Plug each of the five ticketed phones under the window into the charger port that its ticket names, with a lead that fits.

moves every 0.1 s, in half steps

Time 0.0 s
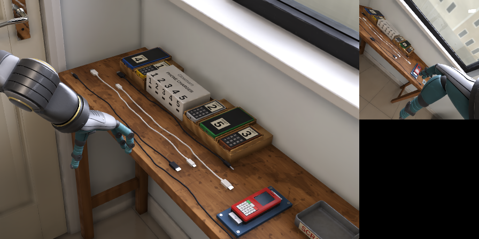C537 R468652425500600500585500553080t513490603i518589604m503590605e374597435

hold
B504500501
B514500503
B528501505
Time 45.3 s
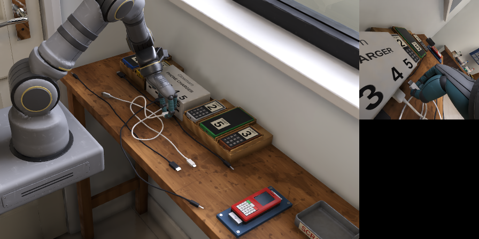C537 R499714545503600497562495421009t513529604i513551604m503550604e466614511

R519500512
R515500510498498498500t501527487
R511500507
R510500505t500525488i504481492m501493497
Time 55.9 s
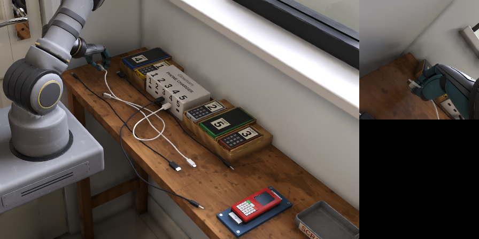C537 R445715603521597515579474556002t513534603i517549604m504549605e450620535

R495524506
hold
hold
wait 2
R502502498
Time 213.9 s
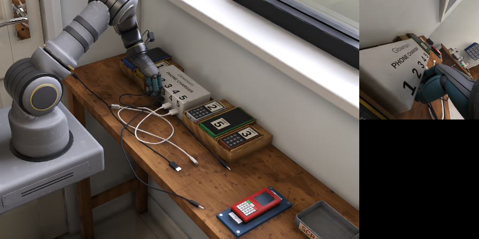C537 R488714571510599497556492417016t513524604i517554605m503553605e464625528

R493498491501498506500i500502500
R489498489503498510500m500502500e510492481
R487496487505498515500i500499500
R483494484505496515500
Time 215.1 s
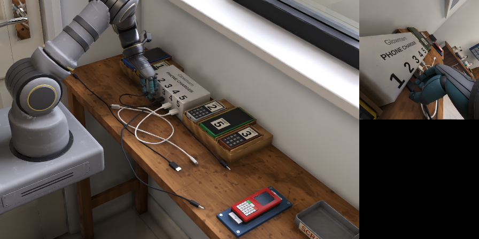C537 R484713568501600500558500418021t513522604i517555605m503556605e465621523

R505502507501510492500i501502500
R505504507499512488500
R504506502499512488500i500501500
R502508502499510490500m501500500
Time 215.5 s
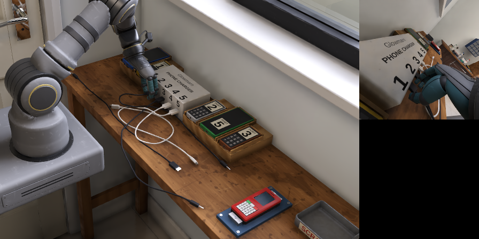C537 R485714569506600500553496416023t512521604i518557605m503557605e465623525

hold
hold
hold
Rt500502500i500499500m500497500
Rt500505500i500497500m500495500
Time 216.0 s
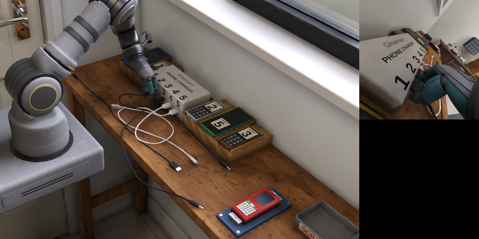C537 R485715569508600499551495414023t513521604i518557605m504557605e465624527

Rm500495500
Rt500504500i500496500m500495500
Rt500504500i500496500m500495500
Rt500504500m500495500
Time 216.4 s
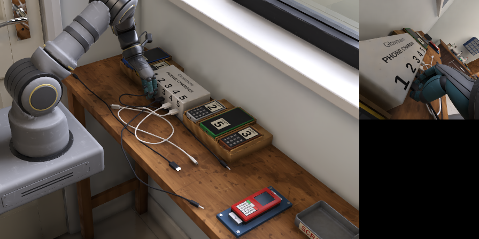C537 R485715569508600499551495414014t513526605i518553605m504551606e465624527

Rt500499500i500496501m500500499
R502500498t501511497i500495498m500496498
Rt504531486i499482492m500489495
Rt507545470i499472483m501483491
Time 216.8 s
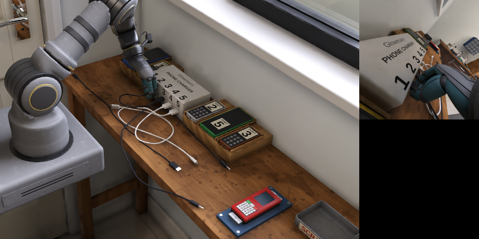C537 R485715569508600499551495414009t513528604i518551605m503549605e465624527

Rt508545465i499469480m501483490
R502500500500502500500t509545465i499467479m502484490
Rt508540472i499470483m503486492
R502500500500504500500t507537476i499471485m502487493
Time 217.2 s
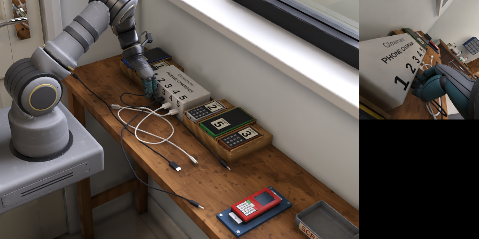C537 R485714569509600499550495414005t511532603i518553605m504546604e465624527

Rt509540471i498467481m501484491
R504500502500504500500t510543466i498464479m502482490
R504500500498504500500i498464478
Rt511543466
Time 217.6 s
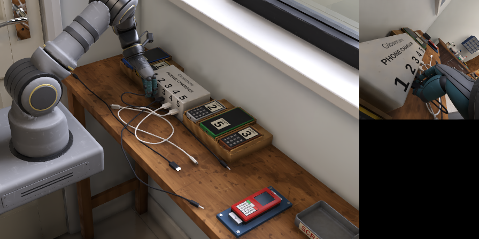C537 R485714569509600499549495413004t510533602i518553606m502545605e465624527

R504502500t511543466m502482489
R504502500500500500500
hold
hold
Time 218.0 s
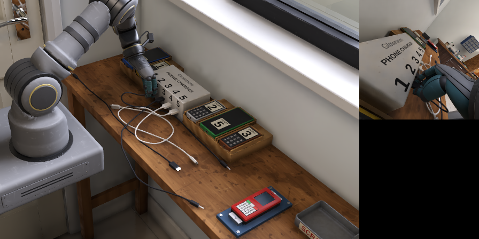C537 R485714569509600498548494412003t510533602i518553606m503545605e465624527

R502502500504502496500
R502504500507504491500
R500504500511506487500
R500506500512506485500
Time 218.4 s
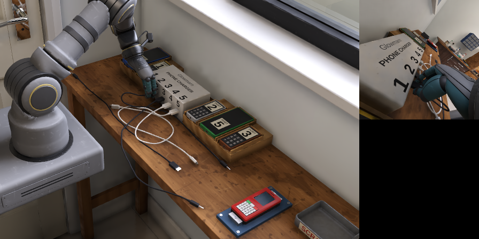C537 R485714569513599501546495411003t510534602i518553606m503545605e464624527

R500506502512506485500
R500506502511506487500
R500504502509504491500
hold
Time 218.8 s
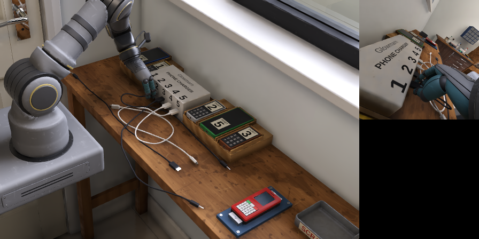C537 R485715569521597507542497409002t509534602i519554606m503545605e463622527

hold
hold
R500502502500500500500
hold
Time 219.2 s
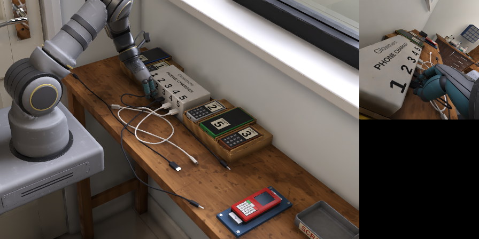C537 R485715569522597507541497409002t509535602i519554606m503545605e463622527

hold
Ri497462477
R502502502502502496500
R502502502503510488500
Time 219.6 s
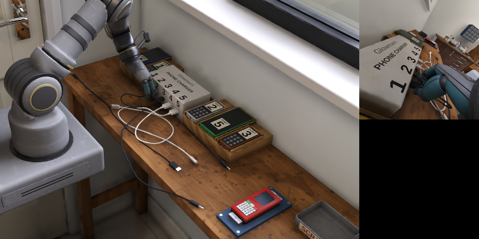C537 R485715569523597507541497409002t509535602i519554606m503545605e463622527

R502502504505512486500
hold
R506502505503504494500
R508502505
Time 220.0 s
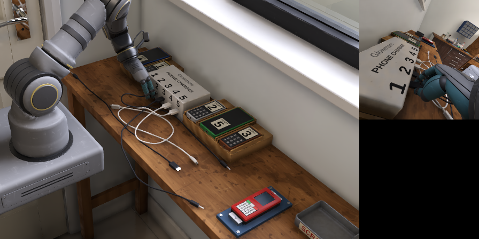C537 R485715569529595508536497407001t508536602i519554606m503545605e462623529

R507502507
hold
hold
hold
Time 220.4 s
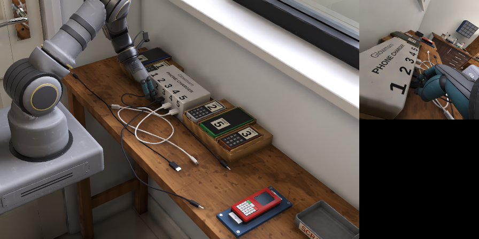C537 R485715569530595508535497406001t507536601i519554606m503545605e462623529

R503502506502506498500
R503502508504512496500
R501502508505518494500
R501502508507520495500
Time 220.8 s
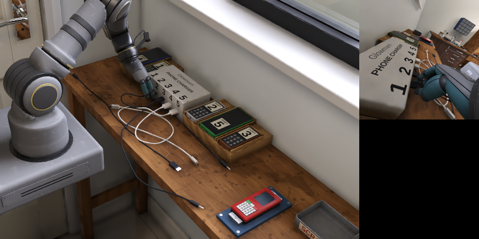C537 R485715570532594508530498404001t507537601i519555606m503545605e462624530

hold
hold
R502502504500502498500
hold
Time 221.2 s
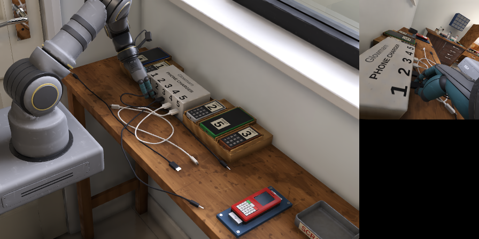C537 R485715570534594507523499403001t507537601i519555606m503545605e462624530

hold
R504502504
R504502504502500500500
R503504506504500498500
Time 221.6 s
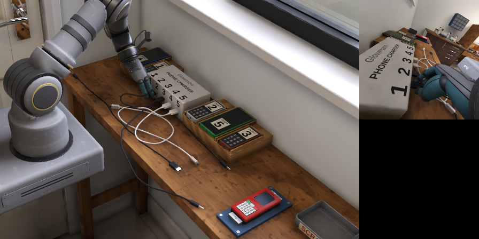C537 R485715570535593507523499403000t507537601i519555606m503545605e462625530

R505504507504498496500
R505504509
R507502509
R507502509
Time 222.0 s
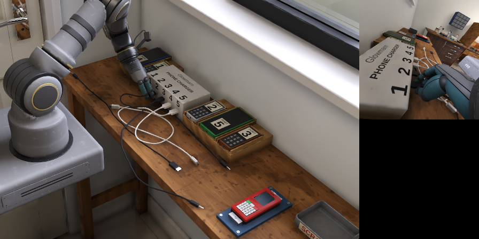C537 R485715570536593508523500403000t507537601i519555606m503545605e462624531

R507502509
hold
hold
R507502509
R509502509
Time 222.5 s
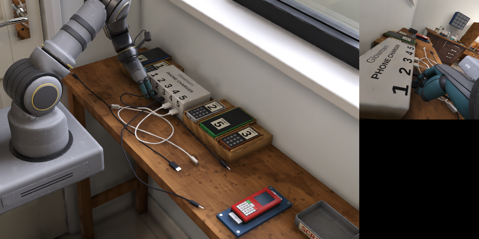C537 R485715571536593508523500403000t507537601i519555606m503545605e462625531

R509502509
R509502509
R509502509
R509502509
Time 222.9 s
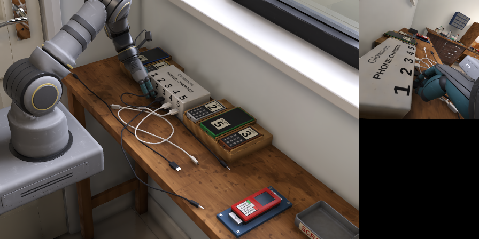C537 R486715571536593508523500403000t507537601i519555606m503545605e462625531

hold
hold
R509502509
R509502511
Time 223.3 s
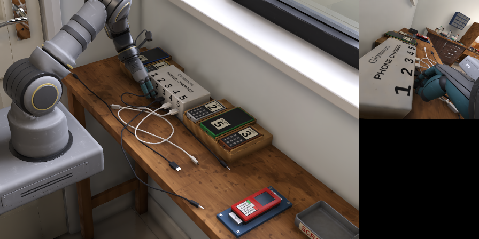C537 R486715571536593508523500403000t507538601i519555606m503546606e462625531

R511502511
R511500511
hold
Rt514538469i496459476m502480488
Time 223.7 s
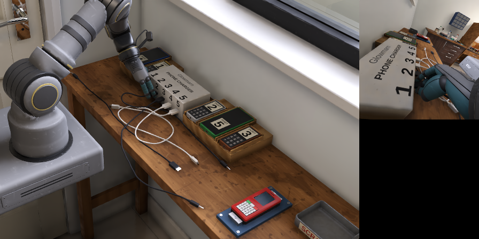C537 R486716571536593508523500403000t506538600i519556606m503546606e462625531

hold
hold
hold
R505500507500500500500t513534474i496462479m502482489
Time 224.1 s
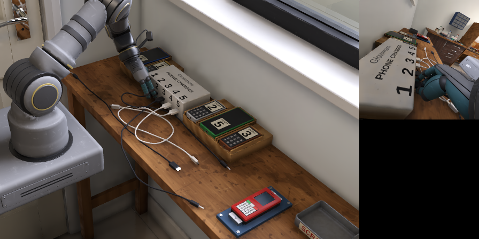C537 R486715571536593508523500403000t506539600i519556607m502547606e462625531

R504500502t510518491i497475490m501492495
R500500500t507494502i498493497m501504498
R498498498t506484504i498500499m500508500
R498498496t507483504m500509500
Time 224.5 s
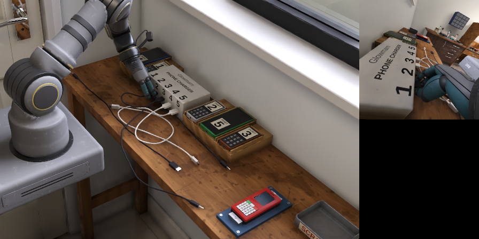C537 R486716571536593508522500403008t510533602i520557606m503551605e462625531

R498498496500498502500t504486502i498499498m501508500
R499498492497490510500t501495501i497498499
R501498492492480517500t499500500i498497499m501500500
R503496490489474525500t499502500i498497499m500498500
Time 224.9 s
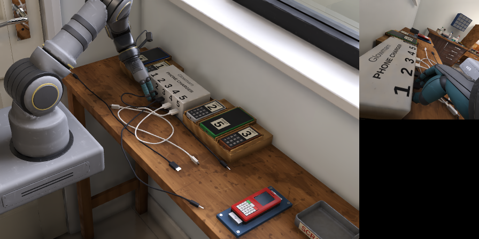C537 R486715570532594508527499404024t513521605i517557605m504558605e462624530

R505496490487472527500
R501494492490476523500i500498499
R499494492492480517500i500499500
R497492494494480518500i501500501
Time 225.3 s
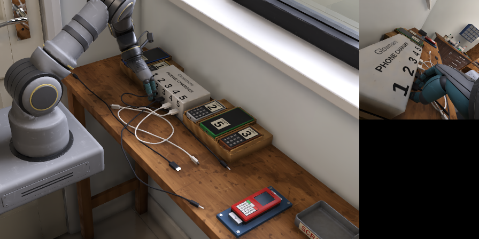C537 R486715569518598506540498409020t513523605i516555604m504556605e464623527

R497492494494478520500i501501501
R497492494492476523500
R497492494490474523500
R497492494490478519500
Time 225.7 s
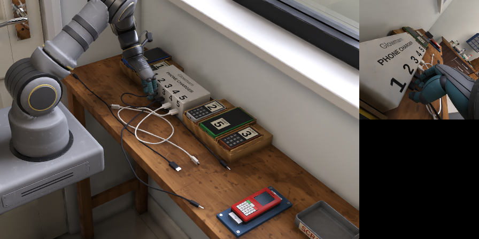C537 R485714568508600504550499414020t513523605i517555605m504556605e465621524

R497492494493484513500
hold
R498498498498496504500
hold
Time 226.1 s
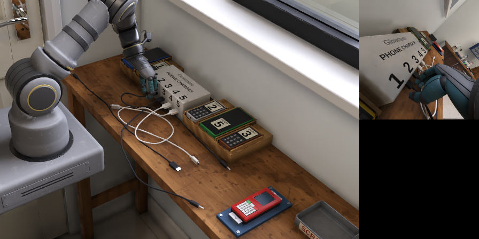C537 R484713567500600500558500418020t513523605i517555605m504556605e465621523

hold
hold
R500492498
R500486498
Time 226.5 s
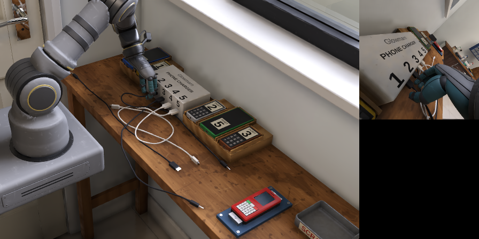C537 R484713567500600500558500419020t513523605i517555605m504556605e465621523

R498480498
R498480498500498500500t500502500i500498500m500498500
R498478496502490500500t501510497i500494498m500497499
R498478496502480500500t500502500i500499500m500499500
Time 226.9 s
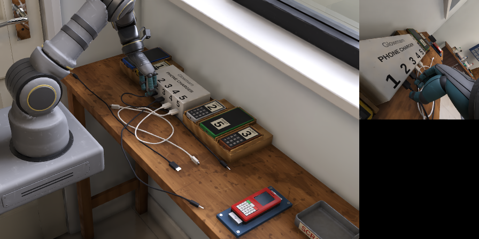C537 R483710567500600500559500419018t513524605i517554605m504555605e464619522

R498480496502468500500t501510497i500494498m500497499
R498480498504460500500t502519493i500488496m500494498
R496480496504454500500t499496501i500502501m500500501
R496478496504452500500
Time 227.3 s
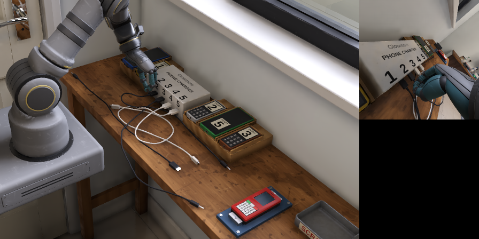C537 R483707567500600502574502433000t514537601i518547603m504551604e462614518

R494480495504450498500i500507502
R494480495504450498500
R492482495504450500500
R492482495504450500500
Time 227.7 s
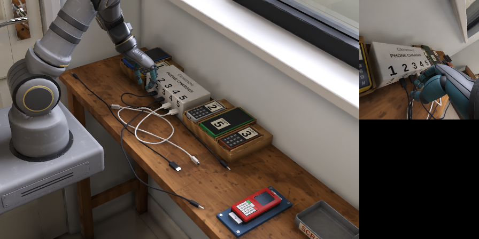C537 R482703566499600504590502456016t512525604i518554605m504554605e457608511

R488482495504450502500e472468459
R488484495504450500500
R486486495504452502500
R484490494504452502500
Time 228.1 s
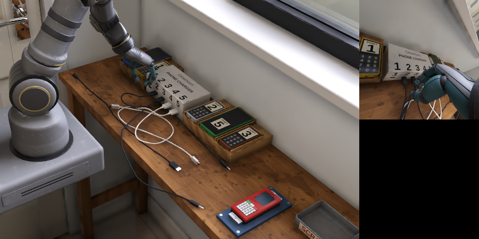C537 R480701566497600506599504483016t512525604i518554605m504554605e452602505

R482492494504450502500
R482494494502450502500
R482496494502450502500
R482498494502452502500
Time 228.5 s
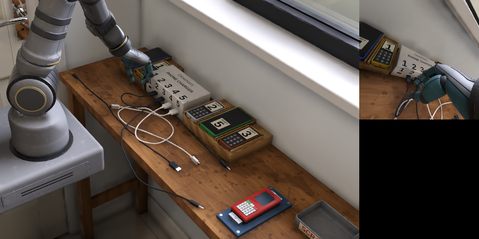C537 R476700565494600506599505511016t512525604i518554605m504554605e444598500

R485500492504452502500
R483500492504450504500
R483502490504450504500
R485504490502450504500
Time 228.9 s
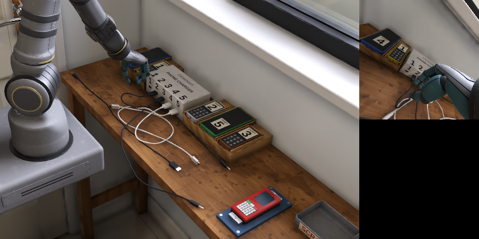C537 R473700564491599506592506538016t512525604i518554605m504554605e435595498

R485504490502450502500
R485506492502452504500
R487506493502454504500
R489506493502458504500e511502487
